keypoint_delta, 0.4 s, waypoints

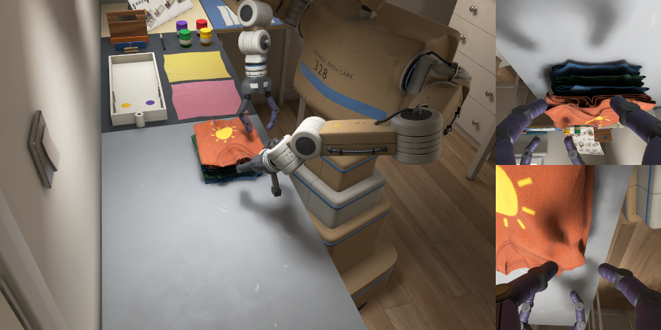R 58 689 988, 10 94 -33, 96 0 29, 44, tips 0 -31 146, 0 30 147. L 49 725 853, -24 71 66, -94 0 -34, 69, tips 0 43 146, 0 -43 147. Base. Camera 1584, 2 65 76, 100 -4 0

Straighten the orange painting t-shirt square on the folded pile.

R484485520459500485545500515t500477500i500523500 L501500500498500499498500500t500500500i500500500 B500500500
